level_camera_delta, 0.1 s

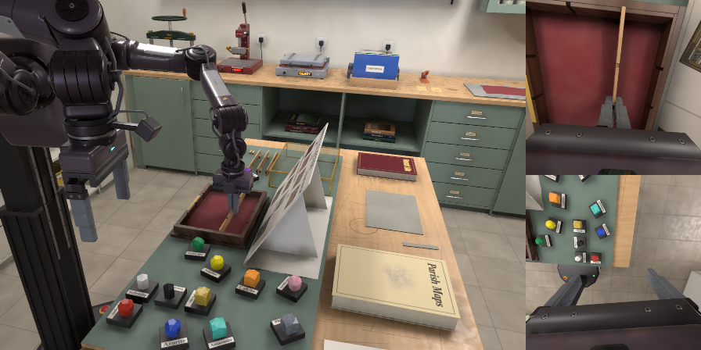R -236 329 516, 0 100 0, -9 0 -100, 110. L -75 625 1006, 0 100 0, 97 0 -24, 3. Base. Camera 673, 1 45 89, 100 -2 0

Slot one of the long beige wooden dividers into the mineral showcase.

R500500500500500500500 L500505499500500500497 B500500500
